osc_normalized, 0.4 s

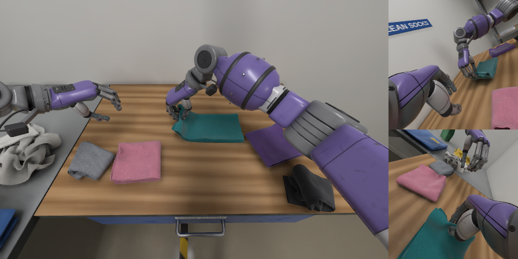R 566 47 862, 1 -7 -100, 3 100 -7, 4, tips 16 40 122, 20 59 126, 4 59 125, -12 53 122. L 515 247 937, 27 -32 -91, -59 69 -42, 30, tips 15 -24 124, 21 -69 125, 4 -70 125, -12 -70 122. Base. Head 0 50. Camera 179 0 1255, 64 0 -77, 0 -100 0

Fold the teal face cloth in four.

[-0.010, -0.202, 0.270, 0.059, -0.003, -0.003, 1.00, 0.000, 0.000, 0.000, 0.000, 0.000, 0.000, 0.000, 0.000, 0.000, 0.000, 0.000, 0.000, 0.000, 0.000, 0.000, 0.000, 0.000, 0.000, 0.37, 0.000, 0.000, 0.000, 0.000, 0.000, 0.000, 0.000, 0.000, 0.000, 0.000, 0.000, 0.000, 0.000, 0.000, 0.000, 0.000, 0.000]
